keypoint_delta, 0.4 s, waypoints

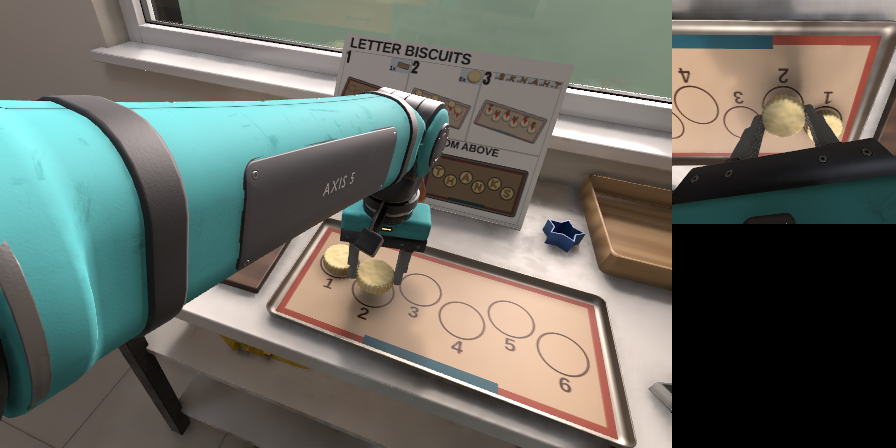R 77 404 363, -1 100 0, -99 -1 14, 56. Camera 448, 3 65 76, 100 -4 0

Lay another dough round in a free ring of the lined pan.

R500525499517500498487501503
